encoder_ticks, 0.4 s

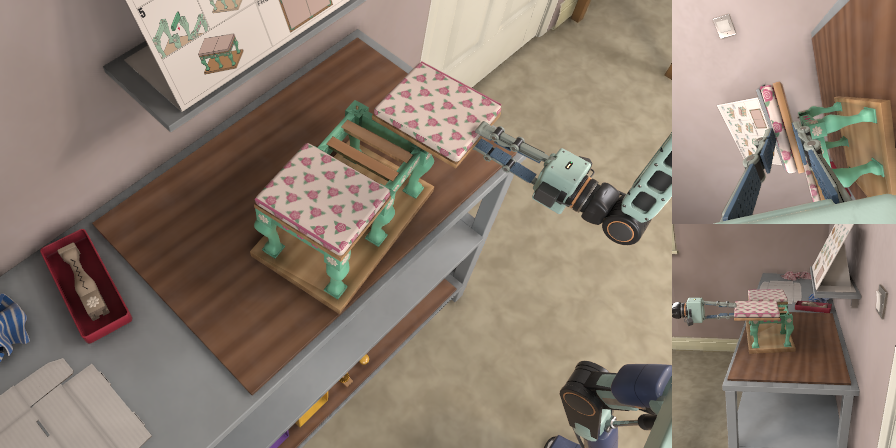R joints 42 47 9 135 -33 -88 84, 566 -181 1012, 100 -5 -1, -1 1 -100, 32. Torso joints 369. Base. Camera 373 614 1966, 28 -44 -85, -82 -57 2
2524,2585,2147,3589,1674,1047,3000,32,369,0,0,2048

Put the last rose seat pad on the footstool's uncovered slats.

2413,2609,2226,3539,1806,1082,2954,1,369,0,0,2048
